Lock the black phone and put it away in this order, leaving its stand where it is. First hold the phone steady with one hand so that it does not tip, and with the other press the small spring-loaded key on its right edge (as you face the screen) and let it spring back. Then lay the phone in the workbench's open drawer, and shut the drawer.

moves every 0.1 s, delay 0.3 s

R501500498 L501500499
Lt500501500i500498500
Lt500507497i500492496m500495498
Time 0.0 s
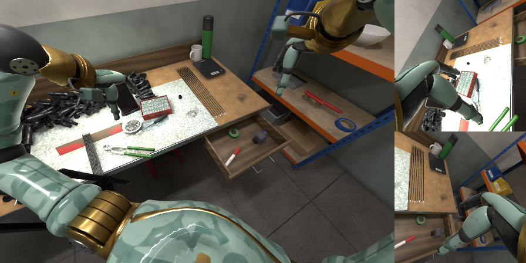C556 R548548318500600500529500596081t513490603i518589604m503590605e564526249 L451564315500600500471500404081t513510603i518411604m503411605e407555271

Lt500513493i500486493m500489494
Lt499516490i500482488m500483489
Lt499514489i500486489
Lt499509492i500491492m500491493
Li500494493m500494495
Li500497497
Lt501501499m500498498
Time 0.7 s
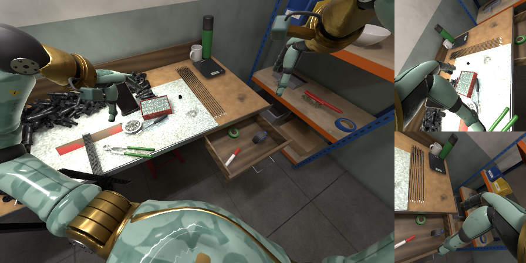C556 R548548318500600500529500596081t513490603i518589604m503590605e563526249 L451564315500600500471500404081t512527594i518394595m503395596e407555271

Rt506503501i500503499m500501500
Rt531522501i501508497m500508499
Rt548548489i503521488m500521494
Rt542569472i504526481m500528489
Rt509574461i504522481m500525486
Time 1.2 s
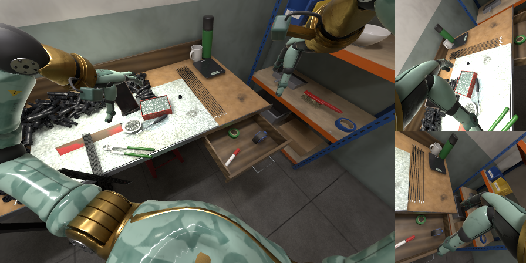C556 R548548318500600500529500596081t514490604i518590604m503590605e563526249 L451564315500600500471500404081t512531589i518389590m503389591e407555271

Rt486554469i502512488m500518487
Rt484526485i501504496m500508493
Rt491507497i499500500m500501499
Rt496494505i494480515m500477514
Rt492483510i492452522m500438513
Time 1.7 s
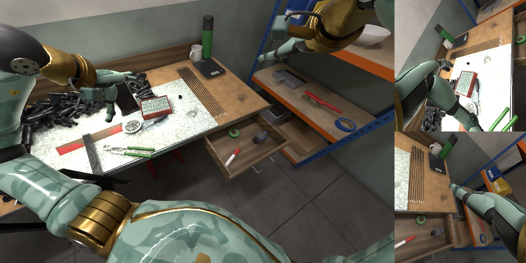C556 R548548318500600500529500596031t560576568i522616586m503624591e563526249 L451564315500600500471500404081t512531589i518389590m503389591e407555271

Rt484471509i494434516m501418482
Rt474464500i498448505m502438460
Rt476470495m501473463
Rt484480493i500491498
Rt493492496i500496499m501499495
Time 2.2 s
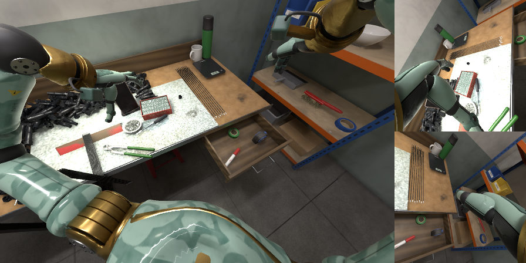C556 R548548318500600500529500596000t542568575i514573608m504563600e564526249 L451564315500600500471500404081t512531589i518389590m503389591e407555271

Rt497498497i500496499 Lt500499501i500503502m500501501
Rt499499499i500497499 L499500501501499501500t500493506i500507505m500509507
Rt499499499i500497499m500500499 L497501505503498501500t500490508i500507505m500511508
L493503514505497502500t500491507i500506504m500505504
L488506523508495503500t500497502i500505504m500504503
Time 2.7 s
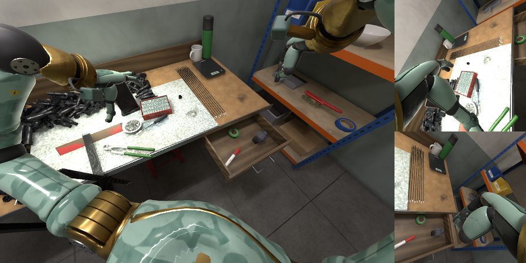C556 R548548318500600500529500596000t519538568i514543605m505536563e564526249 L451564315500600500471500404081t513531589i518390590m503389591e407555271

L483509532511493505500t500502498i500504503
L480510538513492506500t500501499
L478511540515493508500t500499501
L477512538515494510500
L476512533514496513500t501500500i500502501m500501500
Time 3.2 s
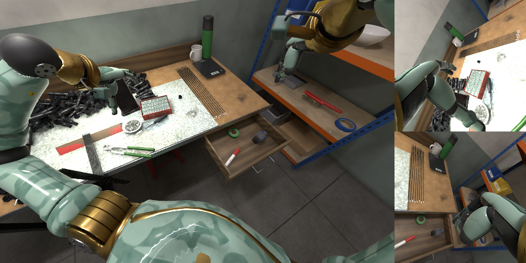C556 R548548318500600500529500596000t518537568i514540605m505536562e563526249 L445567326495599511479510403081t513523596i518399597m503399599e406558272

L476512528513498514500t500495502i500505502m500503501
L477513525512499515500t500499501i501500500m501500500
L478514524511500516500i500498499m500499500
L481514520509502516500
L485514516508504517500
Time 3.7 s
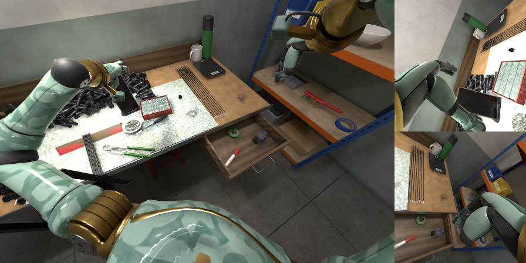C556 R548547318500600500529500596000t518537568i514540605m505536562e564526249 L432573346474591534484530406081t513521597i518403599m503401600e405563272

L487515513506505517500
L489515510505506517500
L490515508504507517500
L491515508504507516500
L493517506503508516500
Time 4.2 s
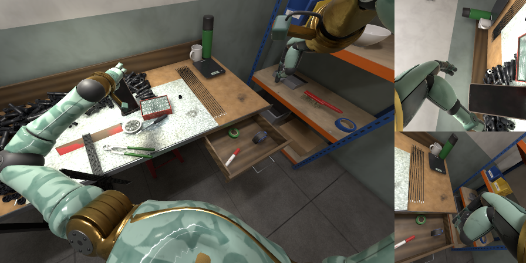C556 R548547318500600500529500596000t518537568i514540605m505536562e564526248 L421581358451573548469537413081t513520598i518401598m503400600e404567271

L496519503501509516500
L498520500499510515500
L500520498498511515500
L501521498498511514500
L501521498498510514500
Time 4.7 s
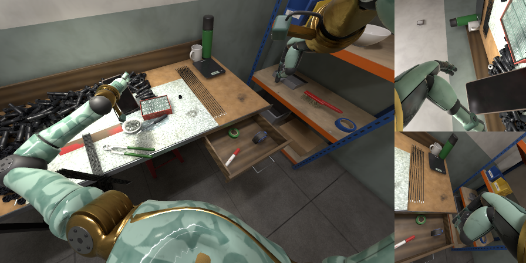C556 R548547318500600500529500596000t518537568i514540605m505536562e564526248 L416590363440553560446529421081t513520598i518401598m503400600e403571270

L501519498498509514500
L501517498498509512500
L501512498499507508500
L500507498499504505500
L500503498500502503500
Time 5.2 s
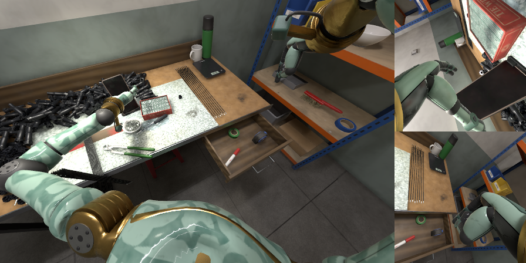C556 R548547318500600500529500596000t518537568i514540605m505536562e564526249 L416601363440538570426508433081t513520598i518401598m503400600e402574268

hold
hold
L500499499
L499501502
L496502505
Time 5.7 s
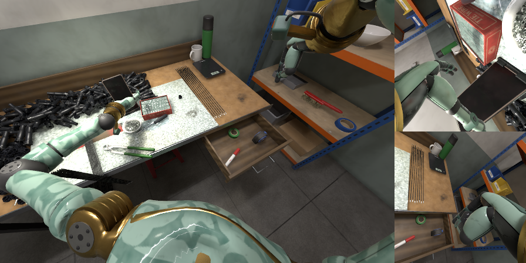C556 R548547318500600500529500596000t518537568i514540605m505536562e564526249 L416605363442533574421500438081t513520598i518401598m503400600e402575268

L492504511501501501500
L488507516
L489507516
L491505513500501500500
L492504510
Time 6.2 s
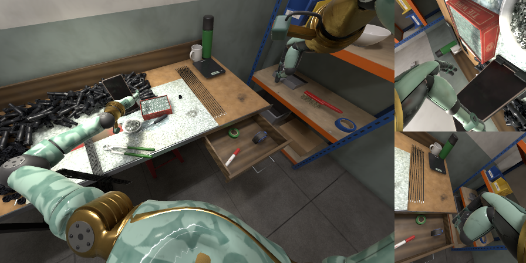C556 R548547318500600500529500596000t518537568i514540605m505536562e564526249 L414606367442533575421500439081t513520598i518401598m503400600e404573271

L493503508
L494502508
L494503508
L495503506
L496502504
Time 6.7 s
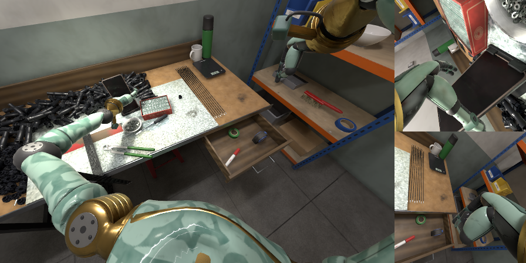C556 R548547317500600500529500596000t518537568i514540605m505536562e564526248 L408610374443533576420500440081t513520598i518401598m503400600e407572278

hold
hold
hold
L501498498
hold
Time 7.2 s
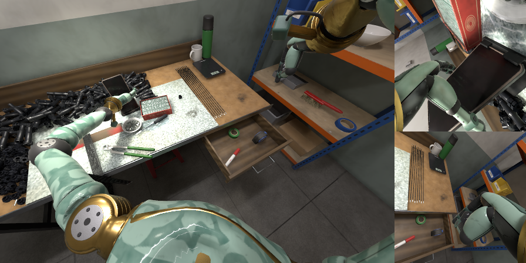C556 R548547317500600500529500596000t518537568i514540605m505536562e564526248 L405612378443533576420500440081t513520598i518401598m503400600e410574281

hold
hold
hold
L503498497t500495502i500504503m500505503
hold
Li500505503m500505503
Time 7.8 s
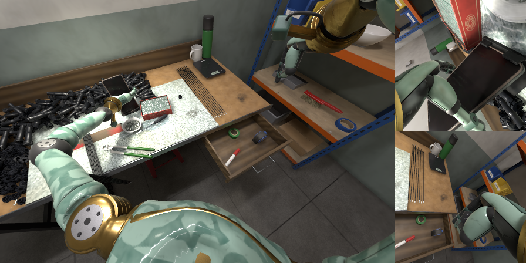C556 R548547317500600500529500596000t518537568i514540605m505536562e564526248 L405612378443533576420500440081t513520598i518401598m503400600e410574281

L502498498t500502499i500507504m500505503
Li500506503m500505502
Li500504502m500506502
Li500501500m500505501
Lm500504500
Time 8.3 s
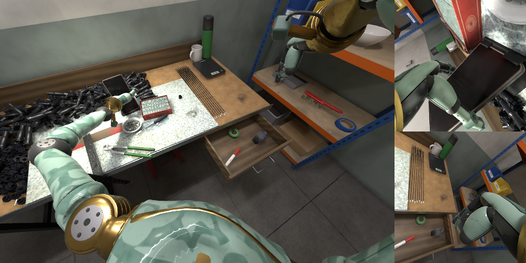C556 R548547317500600500529500596000t518537568i514540605m505536562e564526248 L406612378443532576420500440081t513518599i518407602m504407604e410574281

Lm500505500
Lm500505500
L502498497m500506500
L503497495m500505500
Lm500501500
